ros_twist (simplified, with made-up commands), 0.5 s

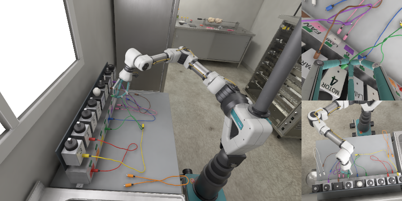R 714 -276 170, 35 8 -93, -18 98 2, 3, tips 0 -15 198, 3 0 199, -5 0 200. Base. Camera 533 520 781, -4 -79 -61, -100 -2 9

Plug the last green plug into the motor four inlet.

twist: {linear: {x: 0.039, y: 0.001, z: -0.001}, angular: {x: 0.00, y: 0.01, z: 0.01}}
gripper: {position: 0.006}
thumb: {thumb_x: 0.000, thumb_y: 0.000, thumb_z: 0.000}
index: {index_x: 0.000, index_y: 0.000, index_z: 0.000}
middle: {middle_x: 0.000, middle_y: 0.000, middle_z: 0.000}
cmd_vel: {linear: {x: 0.000, y: 0.000}, angular: {z: 0.000}}
